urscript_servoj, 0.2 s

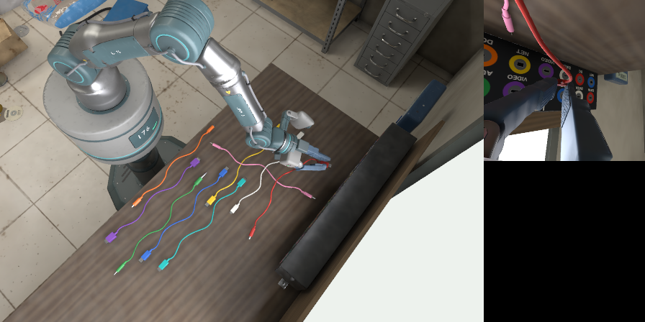R joints -10 52 104 -14 -38 16, 759 172 95, 82 30 -48, -26 95 15, 13. Torso joints 258. Base. Camera 726 -319 1067, -18 34 -92, 86 50 1
servoj([-0.1830, 0.9040, 1.8229, -0.2415, -0.6659, 0.2816])
rq_move(217)
set_torso([0.258])
set_base([0.000, 0.000, 0.0000])

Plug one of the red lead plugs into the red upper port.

servoj([-0.3248, 0.8962, 1.7790, 0.1846, -0.6156, 0.0764])
rq_move(255)
set_base([0.000, 0.000, 0.0002])
